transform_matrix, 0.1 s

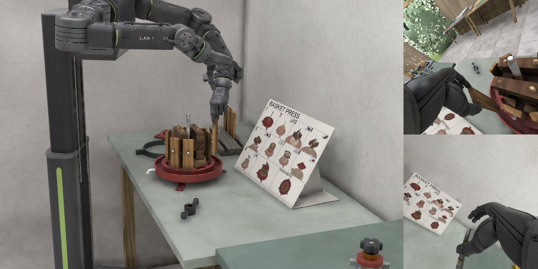R 492 -331 449, 20 19 -96, 89 38 26, 59, tips 12 4 105, 20 75 105, 6 75 106, -9 34 55, -18 33 50. L 438 26 232, 0 1 -100, 17 99 1, 21, tips 13 -16 104, 12 -62 105, 6 -38 52, -9 -35 47, -18 -35 43. Base. Camera 605 -2062 847, -10 95 -31, 99 11 1
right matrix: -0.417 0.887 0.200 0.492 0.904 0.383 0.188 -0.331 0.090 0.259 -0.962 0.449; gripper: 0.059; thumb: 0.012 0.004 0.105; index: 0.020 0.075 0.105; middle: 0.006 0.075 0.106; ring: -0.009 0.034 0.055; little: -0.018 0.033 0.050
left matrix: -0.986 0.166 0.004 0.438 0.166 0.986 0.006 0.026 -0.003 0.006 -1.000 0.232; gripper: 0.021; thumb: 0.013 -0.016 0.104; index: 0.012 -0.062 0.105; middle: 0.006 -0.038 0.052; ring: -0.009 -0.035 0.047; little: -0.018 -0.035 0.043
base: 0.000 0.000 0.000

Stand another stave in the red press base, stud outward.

right matrix: -0.417 0.887 0.199 0.492 0.904 0.384 0.186 -0.330 0.089 0.258 -0.962 0.450; little: -0.018 0.033 0.049
left matrix: -0.981 0.191 0.004 0.417 0.191 0.981 0.003 0.022 -0.004 0.003 -1.000 0.206; gripper: 0.006; thumb: 0.013 -0.028 0.102; index: 0.014 -0.050 0.103; ring: -0.009 -0.036 0.047; little: -0.018 -0.034 0.043
